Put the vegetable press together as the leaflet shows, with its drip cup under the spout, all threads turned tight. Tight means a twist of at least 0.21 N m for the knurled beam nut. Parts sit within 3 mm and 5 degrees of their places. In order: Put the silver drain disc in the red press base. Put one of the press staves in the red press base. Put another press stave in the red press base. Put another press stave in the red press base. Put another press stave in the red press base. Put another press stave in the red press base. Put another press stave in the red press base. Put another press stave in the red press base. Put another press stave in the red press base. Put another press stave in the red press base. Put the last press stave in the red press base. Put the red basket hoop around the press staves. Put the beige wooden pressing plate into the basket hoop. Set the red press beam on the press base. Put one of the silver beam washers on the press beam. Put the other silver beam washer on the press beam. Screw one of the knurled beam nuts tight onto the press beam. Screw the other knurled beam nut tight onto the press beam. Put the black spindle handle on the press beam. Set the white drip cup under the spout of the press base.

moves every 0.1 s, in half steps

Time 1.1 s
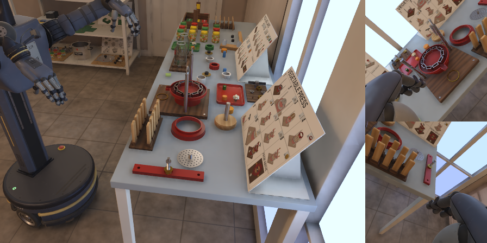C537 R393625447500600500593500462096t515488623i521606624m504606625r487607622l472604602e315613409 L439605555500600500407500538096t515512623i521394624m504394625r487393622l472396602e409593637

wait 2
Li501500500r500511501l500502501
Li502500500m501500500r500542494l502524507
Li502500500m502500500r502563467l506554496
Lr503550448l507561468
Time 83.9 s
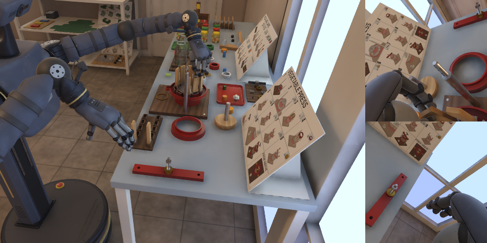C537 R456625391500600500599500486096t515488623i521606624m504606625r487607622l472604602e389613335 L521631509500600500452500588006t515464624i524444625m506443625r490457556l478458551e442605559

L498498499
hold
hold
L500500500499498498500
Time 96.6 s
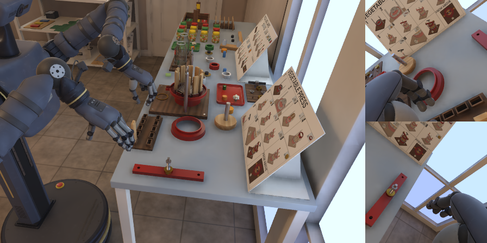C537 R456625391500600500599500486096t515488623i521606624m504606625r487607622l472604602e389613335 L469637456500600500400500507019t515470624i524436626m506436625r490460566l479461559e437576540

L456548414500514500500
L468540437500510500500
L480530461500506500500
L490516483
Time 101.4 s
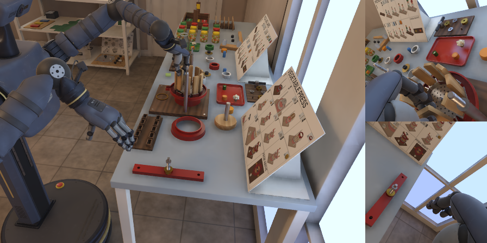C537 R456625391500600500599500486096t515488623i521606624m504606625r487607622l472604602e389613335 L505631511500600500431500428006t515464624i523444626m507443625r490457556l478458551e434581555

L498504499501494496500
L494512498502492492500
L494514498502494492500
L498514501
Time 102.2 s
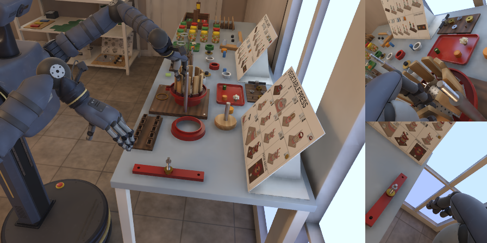C537 R456625391500600500599500486096t515488623i521606624m504606625r487607622l472604602e389613335 L504638511504600501435503424006t515464624i523444626m507443625r490457556l478458551e436583554

hold
L499502502
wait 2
Lt501492497i500504498m499504498
Lt500497499i500502499m500501499
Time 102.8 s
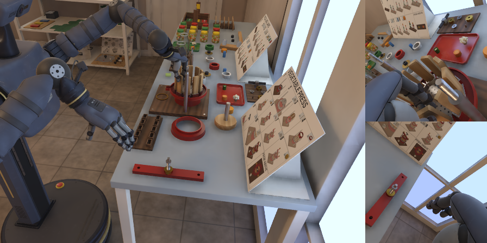C537 R456625391500600500599500486096t515488623i521606624m504606625r487607622l472604602e389613335 L504638511504600501435503424006t515464624i524444626m506443625r490457556l478458551e436583555

L498498499t500501500i500499500m500499500
L498496499t500502500i499498500m500498500
L500478500t500503500i500497500m500497500
L501456498500502500500t501500500i500499500m500499500e491480495
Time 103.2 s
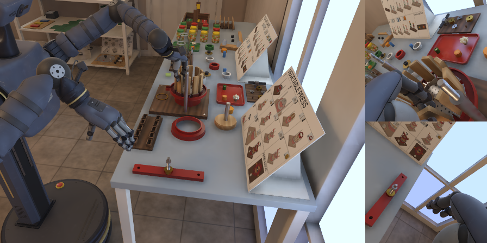C537 R456625391500600500599500486096t515488623i521606624m504606625r487607622l472604602e389613335 L504636511504600501435503424010t515466624i523441625m506440625r490457556l478458551e435583555

L499430489499512502500t500504500i500494500m500495500r500501502l500501501e485470494
L498410477497526503500t500510500i500489500m500490500r500501504l500501504e480468496
L498404464496542505500l500501503
L496410455496552507500r500501506l501501505
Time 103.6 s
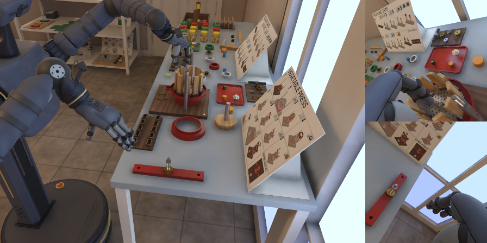C537 R455625391500600500599500486096t515488623i521606624m504606625r487607622l472604602e389613335 L504618506501600499422500438028t515474624i524432625m506431625r490459560l478459554e432576554

L498426451496556507500l500500503
L500446450496558507500r500501505l500500503
L500470450497558510500r500500502e505500491
L500488450497558510500r500500502l500500501
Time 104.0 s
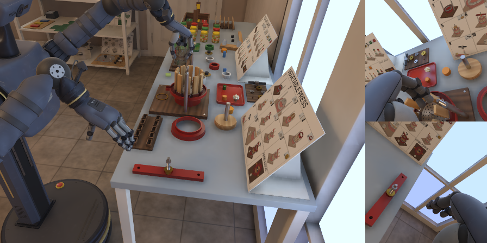C537 R456625391500600500599500486096t515488623i521606624m504606625r487607622l472604602e389613335 L503606495494600497403493477032t515477624i524430626m506430625r490460565l478460557e432575552

L498504449500558508500l501500501
L498516449500558508500
L498526449502558509500
L498532449502556509500l500501501
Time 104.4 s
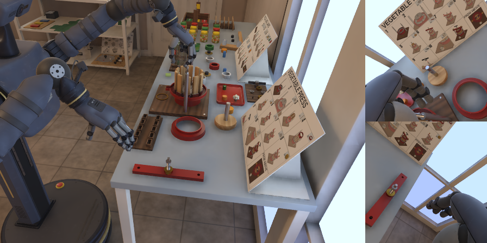C537 R456625391500600500599500486096t515488623i521606624m504606625r487607622l472604602e389613335 L503609484487599502403486521032t515477624i524430626m506430625r490460566l479460558e437580549

L497538447502556509500e524526474
L497542447504558507500e524526467
L497546447505558506500e528530462
L496550449507558506500e527534458
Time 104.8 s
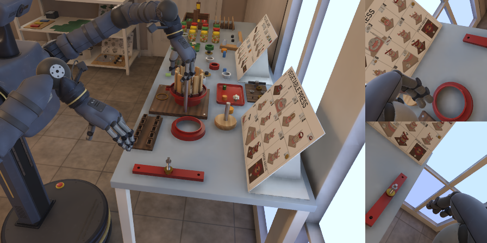C537 R456625391500600500599500486096t515488623i521606624m504606625r487607622l472604602e389613335 L502618473484598512422480559032t515477624i524430626m506430625r490460566l478461559e442586541

L496550449507558506500e527534450
L497550447507558506500e522534446
L495550446507558504500
L494548448508556502500
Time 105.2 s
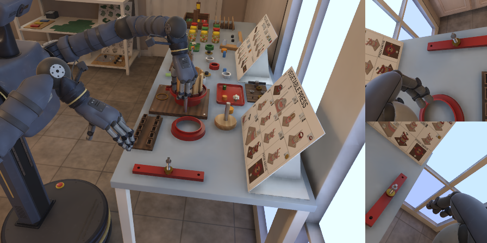C537 R456625391500600500599500486096t515488623i521606624m504606625r487607622l472604602e389613335 L501629461487596524456473585032t515477624i524430626m506430625r490460566l478461559e448593529

L495540459506546502500
L498528472504532501500
L498514487502518501500
hold
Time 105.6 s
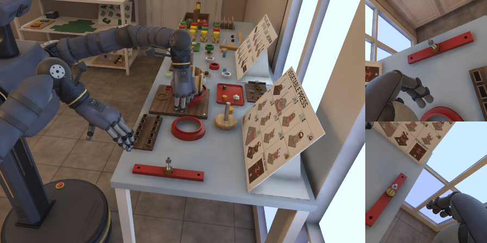C537 R456625391500600500599500486096t515488623i521606624m504606625r487607622l472604602e389613335 L501636455493595530480469593032t515477624i524430626m506430625r490460566l478461559e450598520

L500500500
hold
hold
B500500495
B500500488
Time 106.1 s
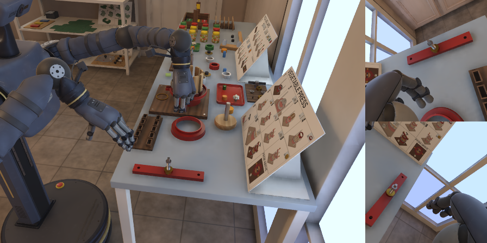C537 R455625390500600500599500486096t515488623i521606624m504606625r487607622l472604602e388613335 L501636454493595530480469593032t515477624i524430626m506430625r490460566l478461559e450598519

B500500487
B504500494
B515500500
B529500501
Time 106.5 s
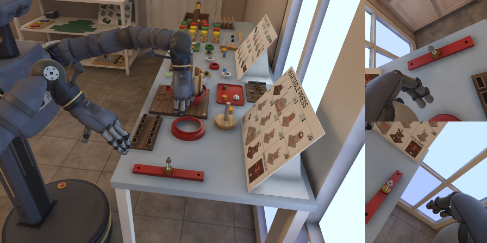C537 R455625387501600500599499484096t515488623i521606624m504606625r487607622l472604602e388613333 L502635450495595530482469594032t515477624i524430626m506430625r490460566l478461559e454598516

B537500501
B535500501
B523500501
B509500503
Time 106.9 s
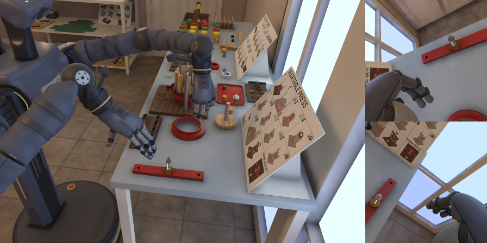C537 R472626385499600500599501484096t515488623i521606624m504606625r487607622l472604602e402613331 L519637448493595530482469593032t515477624i524430626m506430625r490460566l478461559e467598514

L484490504501500498500 B501500510
L484490506 B499500515
B499500512
hold
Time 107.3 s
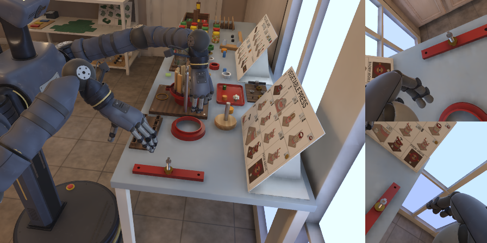C537 R471625389500600500599500487096t515488623i521606624m504606625r487607622l472604602e406613333 L516635454494595530479469593032t515477624i524430626m506430625r490460566l478461559e466598518

hold
hold
hold
hold
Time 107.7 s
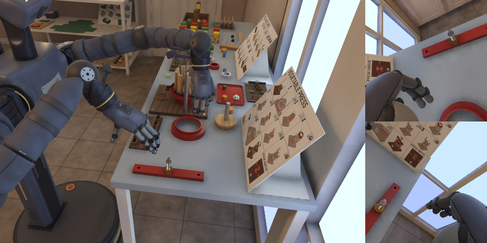C537 R472625389500600500599500487096t515488623i521606624m504606625r487607622l472604602e406613333 L517635453493595530479469593032t515477624i524430626m506430625r490460566l478461559e466598518

hold
hold
hold
hold
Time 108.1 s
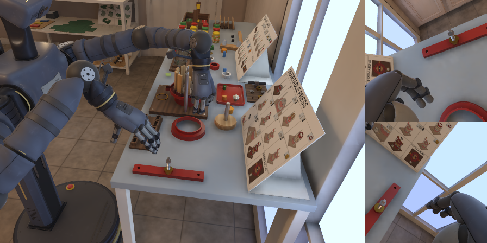C537 R473625389500600500599500487096t515488623i521606624m504606625r487607622l472604602e406613333 L518636453493595530479469593032t515477624i524430626m506430625r490460566l478461559e466598518

L494514500500508500500
L489534501500516500500
L485558502500526500500
L479576500500536500500
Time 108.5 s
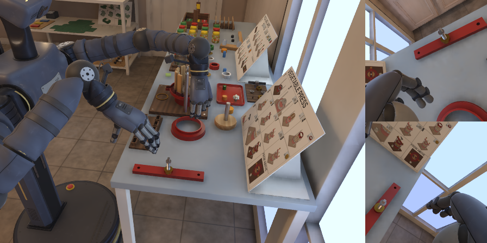C537 R473625389500600500599500487096t515488623i521606624m504606625r487607622l472604602e406613333 L516643453497595531490469595032t515477624i524430626m506430625r490460566l478461559e467602520

L475586499500538500500
L479582500500532500500e506540514
L487566500500520500500e504528509
L496546501
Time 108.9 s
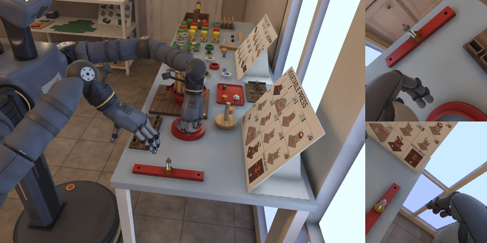C537 R473625389500600500599500487096t515488623i521606624m504606625r487607622l472604602e406613333 L512660453504595531512469594032t515477624i524430626m506430625r490460566l478461559e468611523

L498524501
L500506500
hold
hold
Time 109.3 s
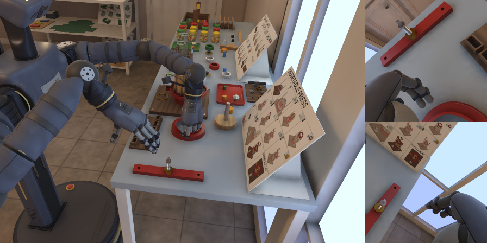C537 R473625389500600500599500487096t515488623i521606624m504606625r487607622l472604602e406613333 L512663453504595531512469594032t515477624i524430626m506430625r490460566l478461559e469613523

L500514500
L501530498498500501500
L501536498
L500530500500500500500t500496500i500505500m500504500
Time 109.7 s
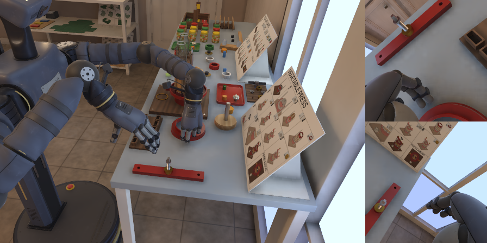C537 R473625389500600500599500487096t515488623i521606624m504606625r487607622l472604602e406613333 L512669453504595530513470594032t515477624i524430626m506430625r490460566l478461559e469616523

L500518500t500495500
L500506500i500506500m500505500
Lt500496500i500506500m500505500
Lt500496500i500506500m500505500
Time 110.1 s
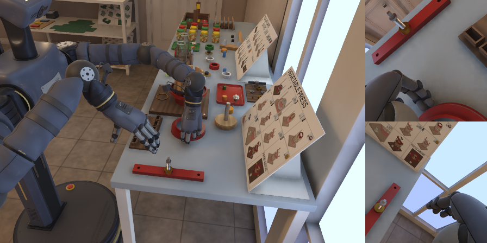C537 R473625389500600500599500487096t515488623i521606624m504606625r487607622l472604602e406613333 L512671453504595530513469594019t515471624i524438626m506436625r490460566l478461559e469617523

Lt500496500i500506500m500505500
Lt500501500i500506500m500505500
Li500501499m500505500
Lm500505500
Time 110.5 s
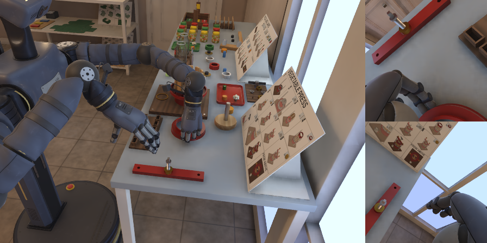C537 R473625389500600500599500487096t515488623i521606624m504606625r487607622l472604602e406613333 L512671453504595530513469594016t515473625i524441626m506442626r490460566l478461559e469617523

Lt500498500i500501500m500501500
Lt501491498i499505499m500502498r500500499
Lt501486496i499508498m500504497r500500497l501500498
Lt501483495i498509497m499506497
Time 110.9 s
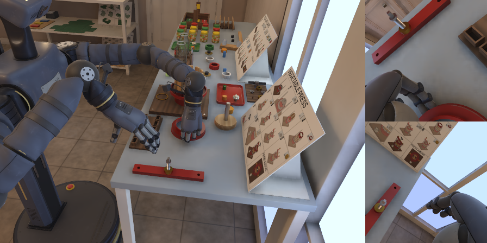C537 R473625389500600500599500487096t515488623i521606624m504606625r487607622l472604602e406613333 L512671453504595530513469594013t515471624i524442626m507442625r490460564l479461558e469617523

Lr500500497l501499497
Lt501485496r500500497
Lr500500497l500500498
L500494500r500500497l500500498
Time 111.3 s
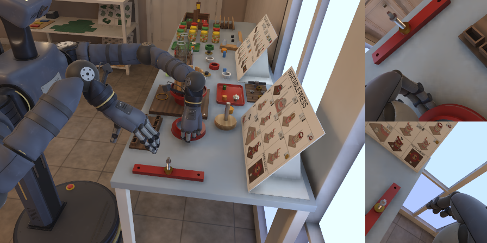C537 R473625389500600500599500487096t515488623i521606624m504606625r487607622l472604602e406613333 L512671453504595530513470594013t514470624i524443626m506442625r490460561l479460555e469617523

L500476500
L498452499r500499497l500499498
L498426499e498460493
L498408499r500499498l500499498e495448490
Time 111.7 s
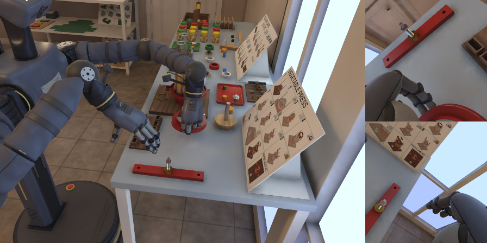C537 R473625389500600500599500487096t515488623i521606624m504606625r487607622l472604602e406613333 L512659453504595530513470594013t514470624i524443626m506442625r490459558l479459553e469612523

L500400500e491446487
L500400500r499499498l500499498
L500400500
L500400500
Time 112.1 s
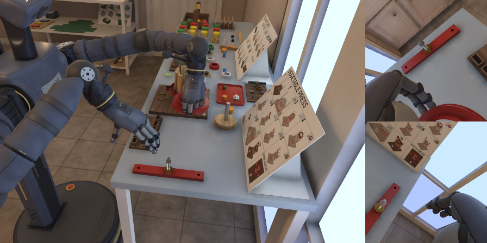C537 R473625389500600500599500487096t515488623i521606624m504606625r487607622l472604602e406613333 L512637453504595530513470595013t514470624i524443626m506442625r490458556l478458551e467602519

L500400500
L500402500e480448461
L499402504e477446458
L499404512502498501500e473450457
